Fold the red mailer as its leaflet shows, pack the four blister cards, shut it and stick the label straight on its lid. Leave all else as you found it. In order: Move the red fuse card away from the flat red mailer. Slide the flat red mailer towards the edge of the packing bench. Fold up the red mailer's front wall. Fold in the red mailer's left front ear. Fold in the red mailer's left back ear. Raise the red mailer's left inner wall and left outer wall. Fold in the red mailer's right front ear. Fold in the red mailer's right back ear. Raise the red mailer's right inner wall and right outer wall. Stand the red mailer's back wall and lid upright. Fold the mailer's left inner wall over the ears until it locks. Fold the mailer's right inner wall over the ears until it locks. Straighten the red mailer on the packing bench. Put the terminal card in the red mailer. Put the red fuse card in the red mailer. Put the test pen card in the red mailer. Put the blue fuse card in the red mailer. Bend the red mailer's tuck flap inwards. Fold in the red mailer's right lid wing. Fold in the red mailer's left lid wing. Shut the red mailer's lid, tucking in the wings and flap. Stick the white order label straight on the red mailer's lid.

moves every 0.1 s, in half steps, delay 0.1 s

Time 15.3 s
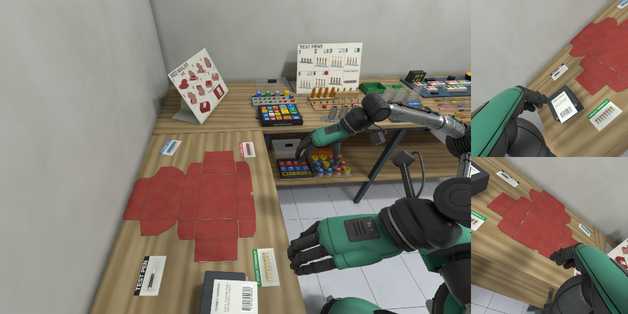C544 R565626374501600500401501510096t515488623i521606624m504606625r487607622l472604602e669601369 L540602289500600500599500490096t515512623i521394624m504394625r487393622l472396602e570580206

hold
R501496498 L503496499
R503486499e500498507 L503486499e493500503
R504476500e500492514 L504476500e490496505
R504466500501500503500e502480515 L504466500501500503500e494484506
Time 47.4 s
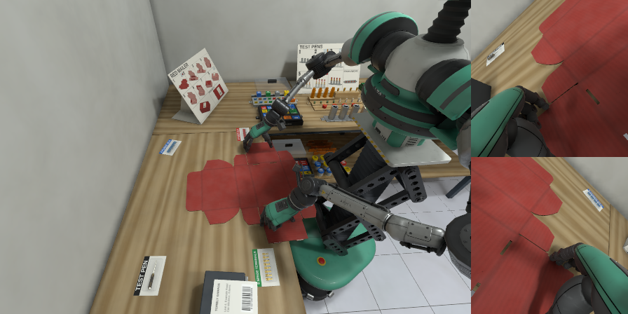C544 R525672444512599502401512490096t515487623i521605624m505606625r487606621l472603603e596602511 L533672346512599501599488508065t515512623i515406626m506457575r490460566l478461560e598587284

R502468463497472501500 L512456519500498507500t500486501i500495499
R501488456496466502500 L526472535500500512500t500488498
R501500453498464503500 L534488547499500513500t500489492
R500502455498464503500 L536500553498498515500t501487483e489522514
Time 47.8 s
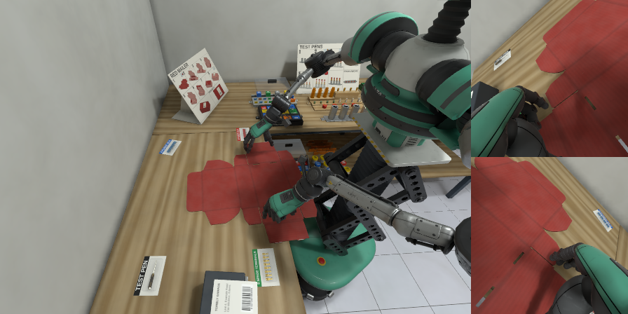C544 R525667436510600502406510468096t515487623i521605624m504606625r487606621l472603603e593602510 L537665352505600501599495509051t515496623i515402625m506457575r490460566l478461560e599587284

R501504456498464503500 L537506554498498518500t501490485
R501502456498464503500 L537506554498500518500t500494493i500501500
R502504454496464502500 L538506552498500518500t499495502i500515501m500500498r500500499l500499499
R501502453496464502500 L538506552498498518500t500501500i500502500m500500499r500500501l501500500
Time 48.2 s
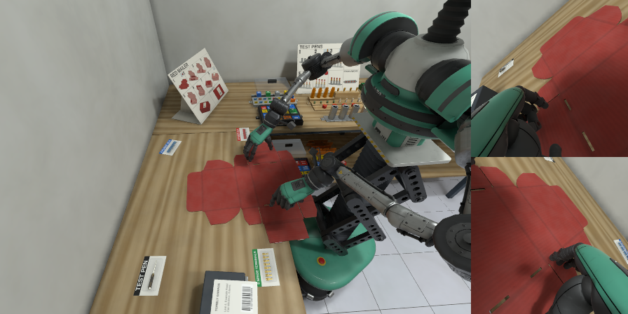C544 R525668426507600503418508443096t515487623i521605624m504606625r487606621l472603603e589603506 L544665363492600499599508510039t516484609i515403626m506457575r490460566l478461560e597595289

R501504456498464503500 L538506552499498516500t500499497i500504500r500500501
R500502455497464505500 L537508551498500515500t500500496i500504491m500500501e486542538
R502504454496464502500 L537508551497500517500t500498498i500509489e485542543
R501504456496464502500 L538506552498498518500t500499499i500510484e491546549
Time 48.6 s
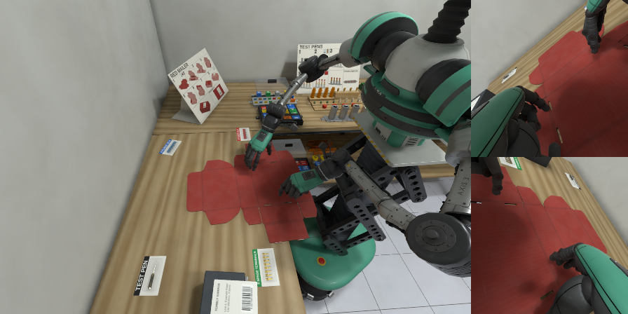C544 R525669416504600503437504423096t515487623i521605624m504606625r487606621l472603603e584604502 L552667374480598498597520511032t516483607i515414622m506457574r490460567l479461560e594604297

R501502456498464503500 L538506552498498518500t500498499i501509491r500500499e494546551
R502504454498464503500 L538508552497500517500t501488497i502513500m500500498r500500498l500499498
R501504453498464503500 L541512547498500515500t500501500i500499499m500499500r500500499l500499500
R501508456498464503500 L543516541500500512500t500503500i500499496m500500501
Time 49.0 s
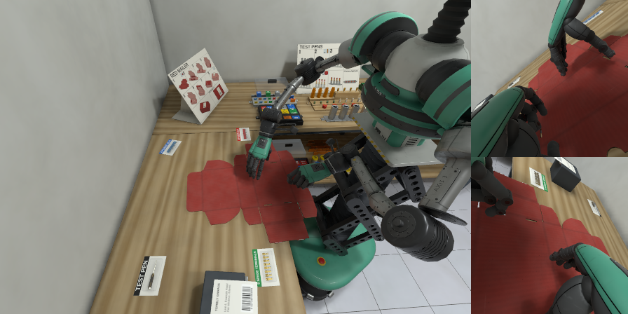C544 R525670406502600502460502408096t515487623i521605624m504606625r487606621l472603603e578605495 L559668386467594496594533511019t517476605i516427613m506457573r490460565l479461559e594614309

R502516463498470503500 L540518527500500507500i500496495m500500501r500500501l500500501
R501522472498478503500 L535520512i500501497
R501530484499486502500 L527518505
R500532493 L521512504500500500500i500501500e502506508
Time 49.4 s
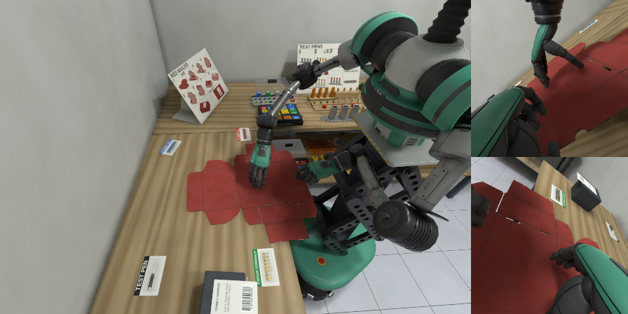C544 R525674399499600500480500402096t515487623i521605624m504606625r487606621l472603603e575607488 L568673391463593495592537511026t516482606i516424607m506456574r490460566l479461560e597619313

R501520498 L511506502
R502518504
Rm501503501
Rt501501501
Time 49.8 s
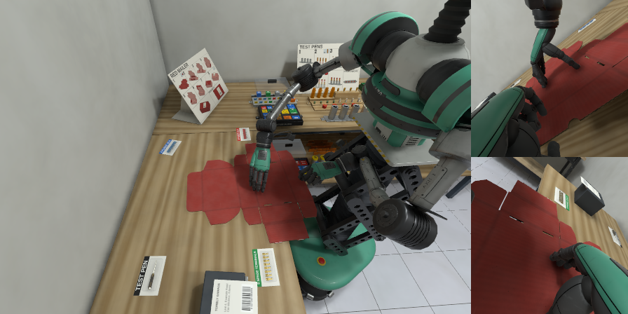C544 R525675398498600498481498402096t514487622i521605624m504604624r487606621l472603603e575607488 L570674391463593495592538511026t516482606i516425608m506456574r490460566l479461560e597619314

Rm501504501
Rt501502501 L498500499
Rm500505501
Rm500506501 L497500498
Rt501502501
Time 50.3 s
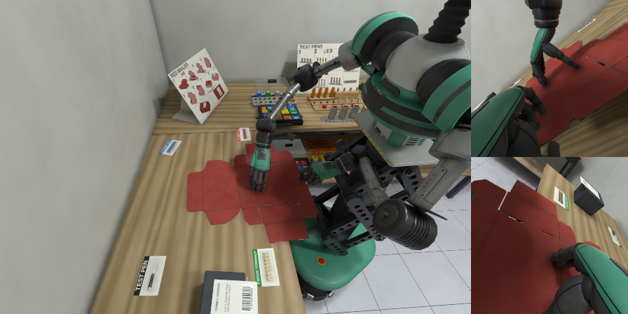C544 R525675398498600498481498402096t515487623i521605624m504604625r487606621l472603603e575607488 L570674391463593495592537511026t516482606i516425608m506456574r490460566l479461560e597619314

Rm500506501
hold
R503518502505500496500m499507500
Li505508504
R502518501m499508499 Li505511500
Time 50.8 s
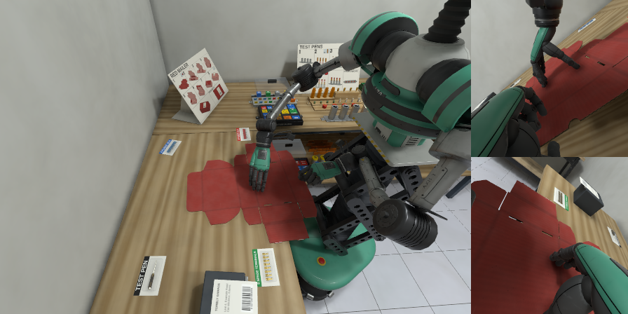C544 R525675398498600498481498402096t515488623i521605624m504605626r487606621l472603603e575607488 L570674391463593495592537511025t516482606i518426609m506456574r490460566l479461560e597619314

Li504514494
Li502514493
Li501512492
Rm500502500 Li500511491
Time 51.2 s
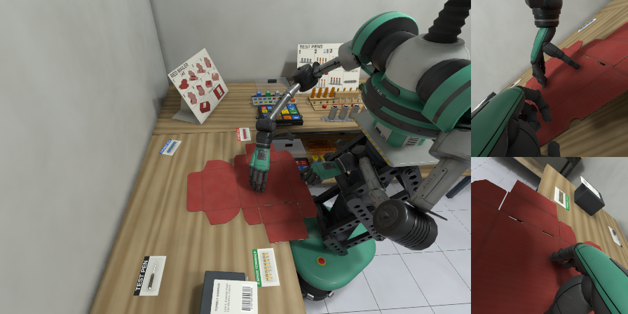C544 R525675398499600499481498402096t515487623i521605624m504611625r487606621l472603603e575607488 L570674391463593495592537511016t516482606i522444603m506456574r490460566l479461560e597619314

Li499510490
Rm500499501 Li498509490
Rt501503501m500497501 Li499508491
Rm500496501 Li499508492
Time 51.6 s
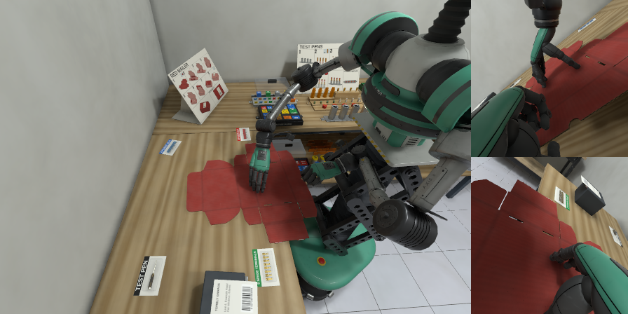C544 R525675398499600499481499402096t515487623i521605624m504612625r487606621l472603603e575607488 L569674391463593495592537511010t516482606i521456590m506456574r490460566l479461560e597619314

Rm500495501 Li499507493
Rm500494502 Li499507494
Rt501504501 Li499507493
Rm501493502 L494514499
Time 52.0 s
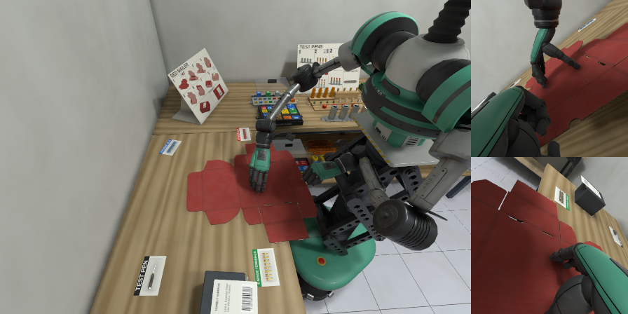C544 R525675397499600499481499402096t515486622i521605624m504611624r487606621l472603603e575607488 L569674391463593495592537511006t516482606i520465581m506456574r490460566l479461560e597619314

R503518507t501505502m501492502 L483538497
Rm501491502 L467542496
R503520507t501506502m501490502 L449522494
Rm501489502 L449494494e481484493
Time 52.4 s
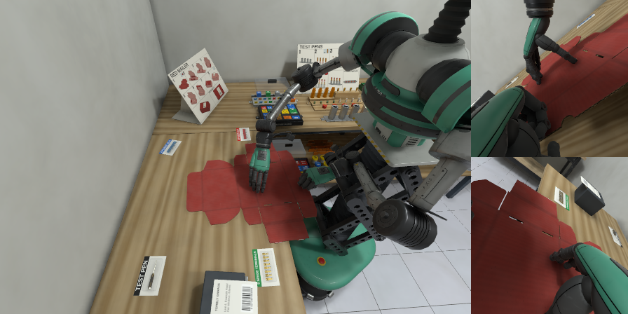C544 R525675397499600499481498402096t515486622i521605624m504611624r487606621l472603603e575607488 L563680390463593495592538512004t516482606i519468578m506456574r490460566l479461560e596619314

R503520507t501507502 L470468495e480482490
Rt501508502m500488502 L485452498
Rm500488502 L482448498t500499500
Rt501510503m500487503 L473450498
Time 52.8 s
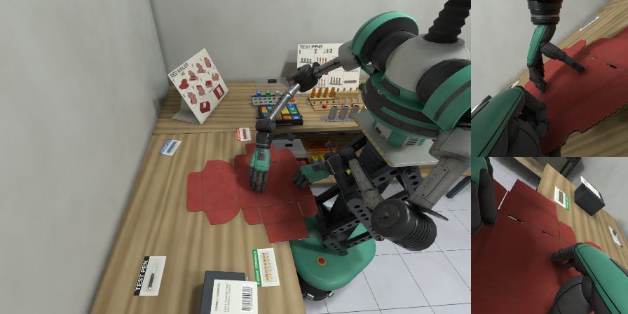C544 R525675397499600499481499402096t515485622i521605624m504608625r487606621l472603603e575607487 L558672389463593495592537511006t517483607i519468578m506456574r490460566l479461560e593616312

Rt502511503 L462456497
Rt502512503m501488502 L452464494
L445472490e481476488
Rt502510503m501487502 L445484482e483476485
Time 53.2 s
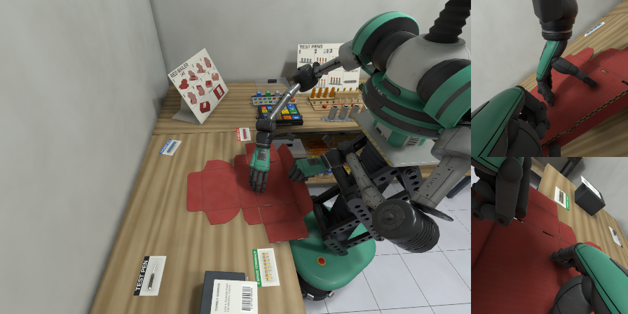C544 R525675397499600499481499402096t515486622i521605624m504608625r487606621l472603603e575607487 L551665388463593496592537511006t517483607i519468578m506456574r490460566l479461560e590612309

L447494472e492476479
Rt501507502m502487502 L453504466e499478476
Rt501505501 L457510464
L465514469
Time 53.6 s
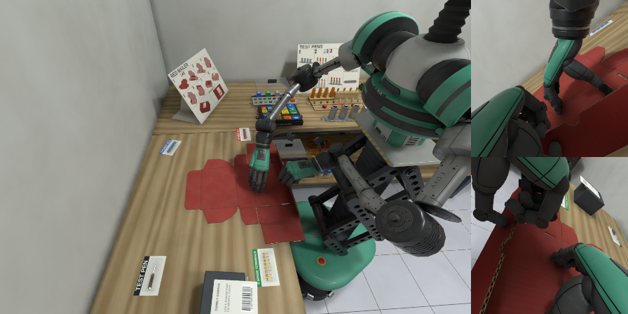C544 R525675397498600499481498402096t515488623i521605624m503606625r487606621l472603603e575607487 L541665382463593496592537511005t518483607i519468578m506456574r490460566l479461560e590607305

Rt501504500
L501498494499500502500
Rm503492503 L524486499500500504500
L540482497497500508500
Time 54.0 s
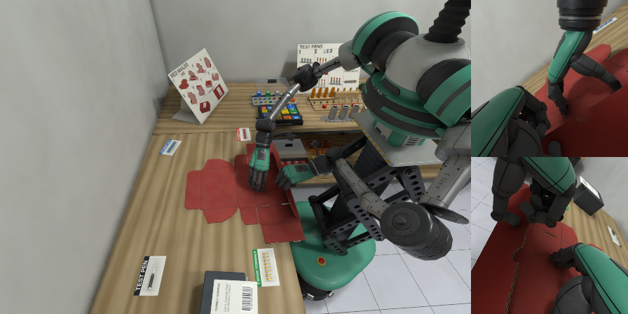C544 R525675398498600498481498402096t515489622i521605624m504602625r487606621l472603603e575607488 L542664380462592496592539511005t517482607i519468578m506456574r490460566l479461560e591607303

Rm502495503 L546484491497500512500
Rm501496502 L546490484499500513500e516502489
Rm501497502 L544496475499500509500
Rm501498501 L536502461500504500500
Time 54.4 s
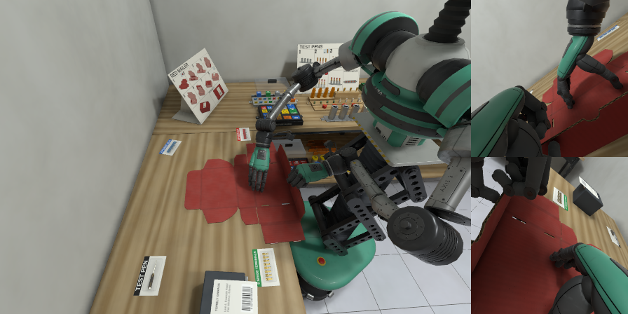C544 R524675398498600498481497402096t516489622i521605624m504602626r487606621l472603603e575607488 L552662377454589494588546511004t517482606i519468578m506456574r490460566l479461560e595607300

Rt500503501m501499501 L527504446500512488500
Rm501500501 L521506436500520481500
L521506433501522479500
Rm501502501 L517516435502516482500
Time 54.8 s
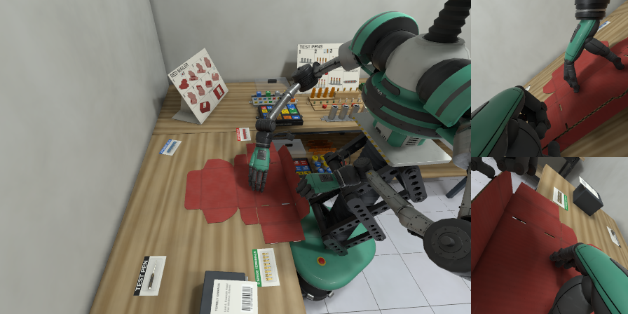C544 R524675397498600498481497402096t515489622i521605624m504601626r487606621l472603603e575607488 L558663364464593500593536499004t517481606i519468578m506456574r490460566l479461560e605595285

Rm501503501 L506534440500510488500e535452463
Rm501504501 L501536456
L497520479499502497500
Rm502505500
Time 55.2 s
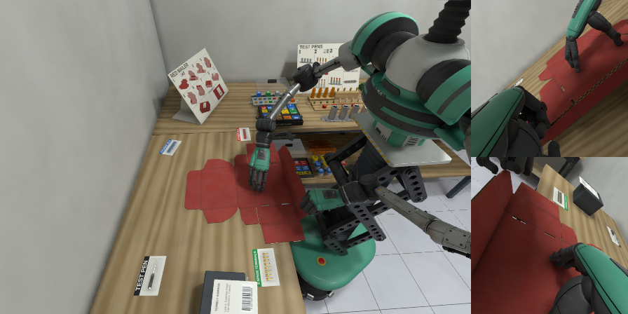C544 R525675398498600498481498402096t515489623i521605624m504602626r487606621l472603603e575607488 L560668355469595501595531495004t517481606i519468578m506456574r490460566l479461560e610588280

Rm501506500 Li501499501
Rm501507500
Rm501507500 L498500499i501499501
Rm501508500
hold
Rm501507500 Li499501499
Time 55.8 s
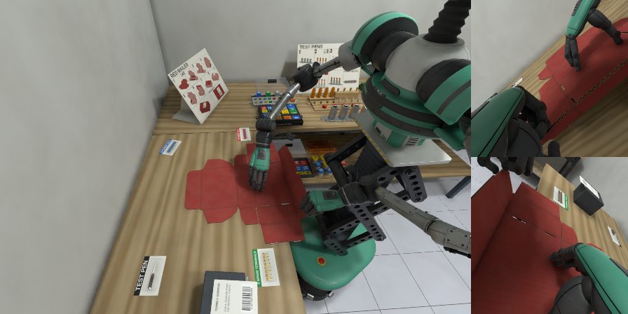C544 R525675398498600499481498402096t515490623i521605624m504605626r487606621l472603603e575607488 L560668355469595501595531495005t517481606i520467579m506456574r490460566l479461560e610588280

hold
Rm501504500 L488506497
L470518491501504498500
Rt502502501m500501500 L455520489500512496500
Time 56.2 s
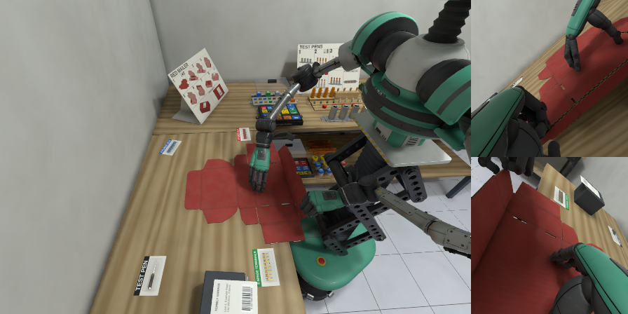C544 R525675398499600499481499402096t515490623i521605624m505610625r487606621l472603603e575607488 L558669355469595501595531494004t517481606i519468578m506456574r490460566l479461560e609588280

L457506494498522492500
Rm500500499 L461492502498528487500
Rt502503500m500499500 L461488509498530485500
L462488516495532485500
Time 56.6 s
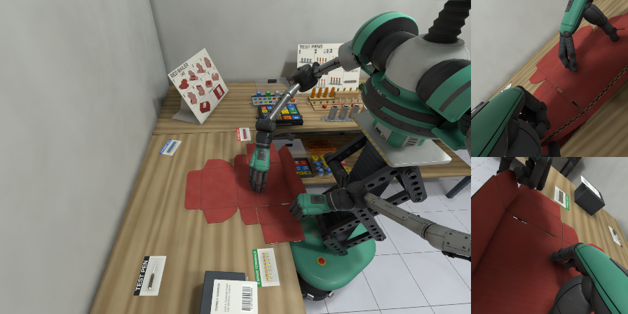C544 R525675397499600499481499402096t515489623i521605624m504609624r487606621l472603603e575607487 L550670354477597505595524478004t517481606i519468578m506456574r490460566l479461560e608583279

Rm500498501 L463490522495532485500
Rt503503501 L465492526495532485500e458478511
Rm500496502 L468492532495532490500e450476516
L472494537497534493500
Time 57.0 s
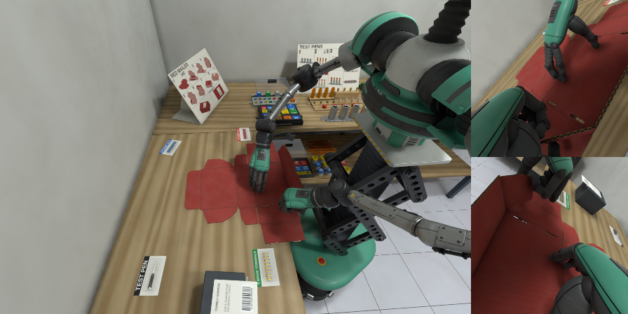C544 R525675397499600500482499402096t515489622i521605624m504610624r487606621l472603603e575607487 L543668360488599506588513455004t517482606i519468578m506456574r490460566l479461560e599578281

Rm499496502 L477496540498534496500
Rm499495502 L482498543499534497500
L488502549501534498500
Rm499495502 L494504551500534500500i500501500
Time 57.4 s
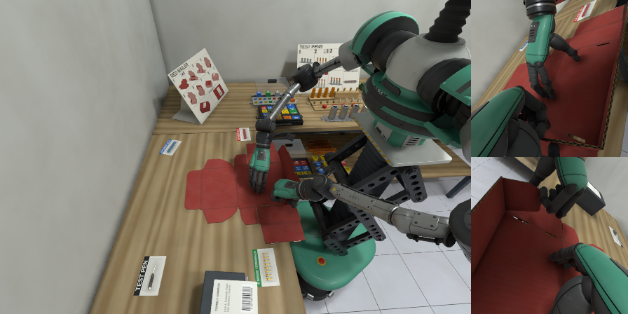C544 R525675397499600499482499402096t515488622i521605624m504609625r487606621l472603603e575607487 L539667369492599507574510433006t515483607i519467579m506456574r490460566l479461560e589575287

Rm500494502 L502508550500536500500
Rt503503501 L510510549503534499500i500502500
Rm500493502 L519512549503526499500i500503500
L529516548500518500500i500504499
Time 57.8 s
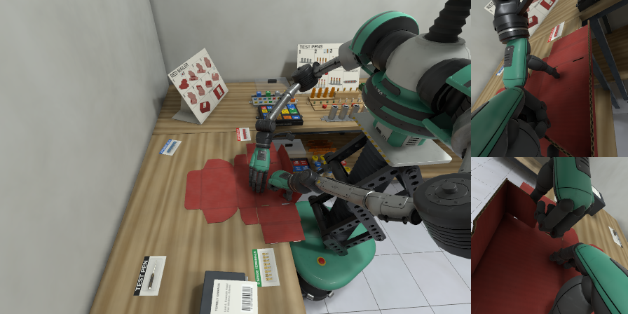C544 R525675397499600499482499402096t515488622i521605624m504609625r487606621l472603603e575607487 L540669379494599508554510417007t512484608i520467579m506456574r490460566l479461560e579572294

Rt503504501m499493502 L537524542
Rm499492502 L537524532503502499500
L524516515
L496502495i499498501
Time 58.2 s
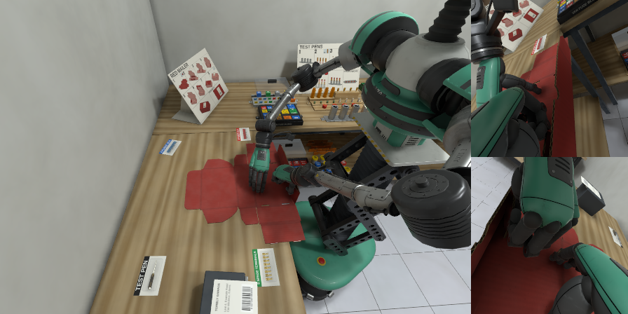C544 R525675397499600499482499402096t515489623i521605624m504609625r487606621l472603603e575607487 L547673388495600508548510413003t515482607i520470578m506456574r490460566l479461560e578578297

Rt504503501m499491502 L466484467502496501500
Rm499490502 L452476449500490500500i500498500
L461480445501478498500
L476488447501468498500e538502465
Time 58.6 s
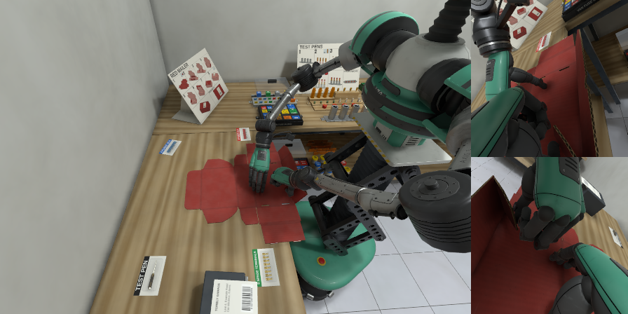C544 R525675397499600499482498402096t515488622i521605624m504608625r487606621l472603603e575607487 L541669380494599509553511416004t516481606i519468578m506456574r490460566l479461560e581572293

L488492450500464500500
Rm500490503 L495496452500464500500
L502498452500464500500
Rm500489503 L505500458500470500500
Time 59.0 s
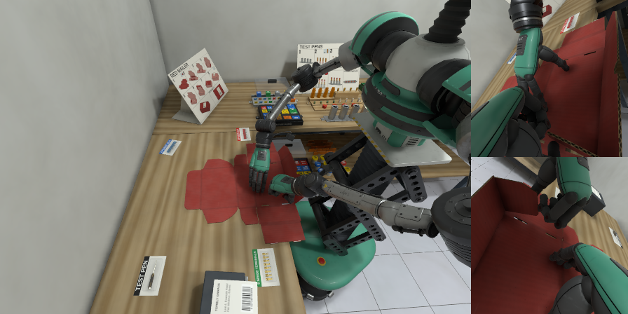C544 R525675397498600499482498402096t515488623i521605624m504608625r487606621l472603603e575607487 L539668369492599507573511433004t516481606i520468578m506456574r490460566l479461560e592576285

Rm500489502 L502500478500484500500
hold
Rm500488502
hold
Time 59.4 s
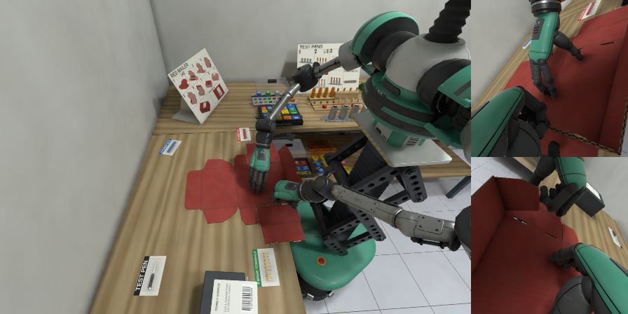C544 R525675397498600498482498402096t515488623i521605624m504608625r487606621l472603603e575607487 L539667365492599507580511441004t516481606i520468578m506456574r490460566l479461560e595577283

hold
hold
Rt504503500m499488501
hold
Rm499487501
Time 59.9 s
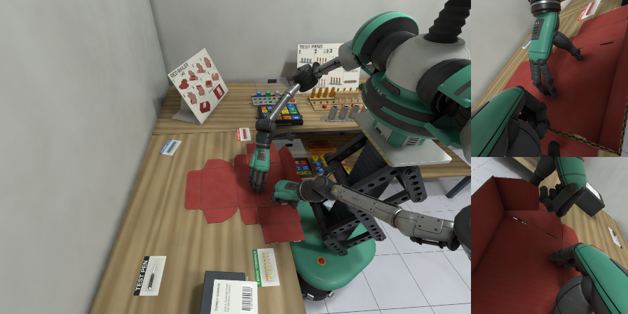C544 R525675397498600498482498402096t515488622i521605624m504607625r487606621l472603603e575607487 L539668365492599507580511441004t516481606i520468578m506456574r490460566l479461560e595577283

L500500500
Rt505504501m500488502
Rt504504501 Le508510498
Le519524496
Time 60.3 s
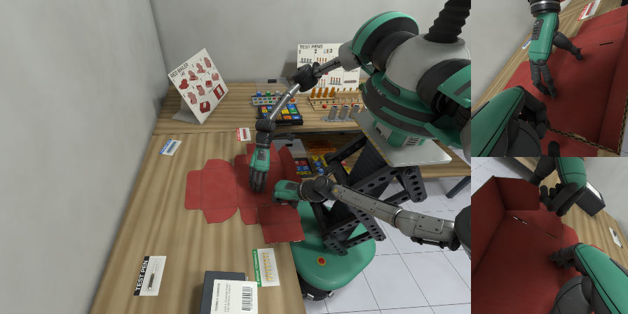C544 R525675397498600499482498402096t515488622i521605624m504605625r487606621l472603603e575607487 L540667365491599507580511441004t516481606i520468578m506456574r490460566l479461560e596578283

Le525532497
Rm500491503 Le530534497
Le530532497
L499502502e529534499
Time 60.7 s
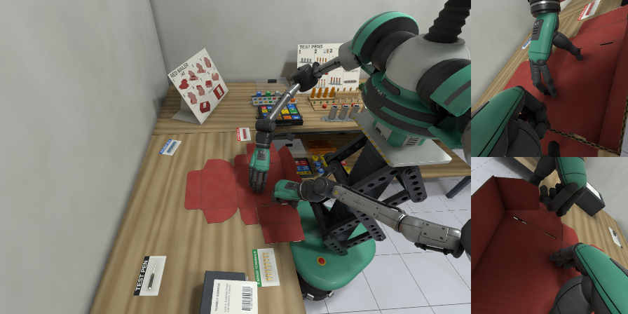C544 R525675397498600498482498402096t516488622i521605624m504605625r487606621l472603603e575607488 L540667365492599506580511441004t516481606i520468578m506456574r490460566l479461560e602585282

Rm499492502 Le528534501
Le529534502
Le530534505
Rm499493502 Le529534506
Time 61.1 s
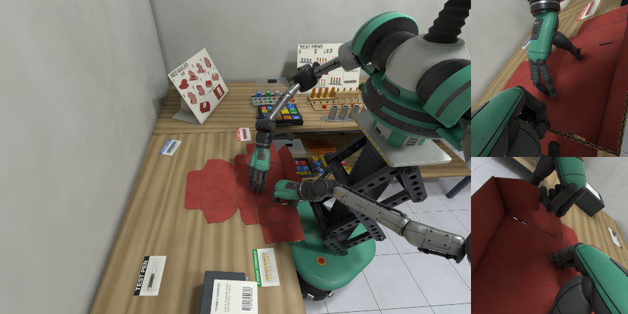C544 R525675397498600498482498402096t516488622i521605624m504605626r487606621l472603603e575607488 L540667365492599506580511441004t516481606i520468578m506456574r490460566l479461560e608592283

Le531534507
Le531536510
Rm499494502 L498502499500498500500e532536513
L498502499e534540517
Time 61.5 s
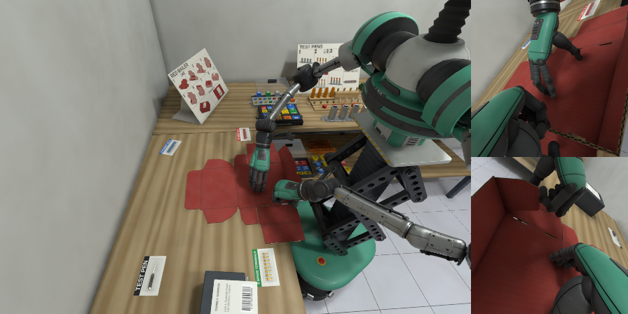C544 R525675397498600498482498402096t516488622i521605624m504605626r487606621l472603603e575607488 L540667365492599506580511441004t516481606i520468578m506456574r490460566l479461560e615600285

Le537542520
Le538544526
Rm499495501 Le540546530
Le542548535
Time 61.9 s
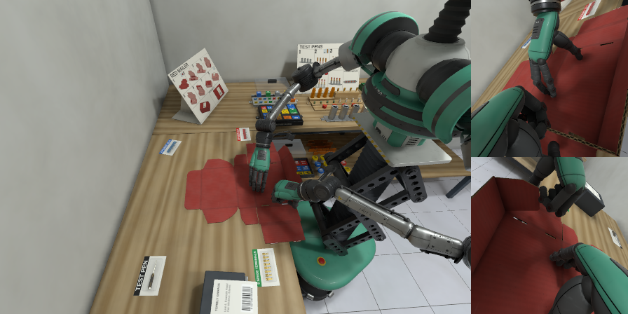C544 R525675397498600498482498402096t516489622i521605624m504605626r487606621l472603603e575607488 L540667365491599506580511441004t516481606i520468578m506456574r490460566l479461560e623609290

Le542550543
Le544550551
Rm500496502 L499502502e543550560
Le542550569
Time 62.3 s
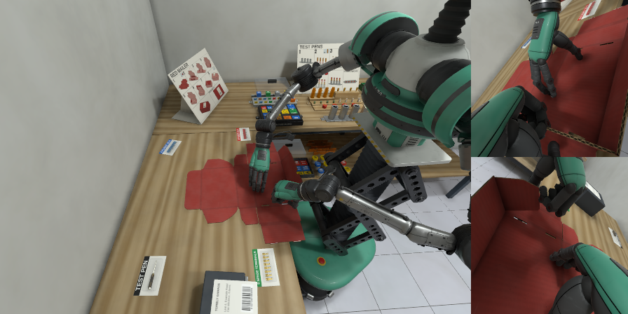C544 R525675397498600498482498402096t516489622i521605624m504605625r487606621l472603603e575607488 L540667365491599507580511441004t516481606i520468578m506456574r490460566l479461560e632620301

R505516508504506498500 L497498498498504499500e529538556
R508500514504518498500m499496501 L494492491498512499500i500499501e500510514
R510488522502528497500 L489484484500520500500e479488480
R507488526502536497500t500499501 L487480483500524500500
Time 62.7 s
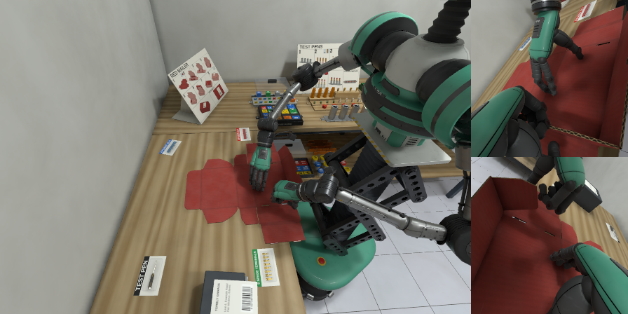C544 R526674400499600499471499404096t519491623i521605624m503602626r487606621l472603603e577607491 L538666363492599507575510434004t516481606i520467579m506456574r490460566l479461560e634623305

R509492524501538498500t497497500m500502499 L491482485500524500500
R510496522500538500500t497497500m501504499 L491482485500524500500i500501499
R509498524500538500500m501504499 L489482484502524501500
R509498524501538498500t499499500 L486486482503522499500
